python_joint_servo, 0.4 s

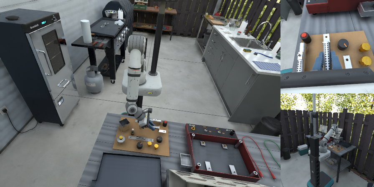R joints 4 41 120 75 46 25, 522 124 914, 8 69 -72, 99 -11 1, 20. Torso joints 568. Base. Camera 1163 -16 1726, -78 4 -63, -1 100 7
arm.servo_j([0.068, 0.720, 2.103, 1.302, 0.806, 0.433])
arm.gripper.move(0.020)
torso.move(0.568)
base.move(0.000, 0.000, 0.000)

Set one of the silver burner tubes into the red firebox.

arm.servo_j([-0.085, 0.521, 2.147, 1.440, 0.611, 0.646])
arm.gripper.move(0.000)
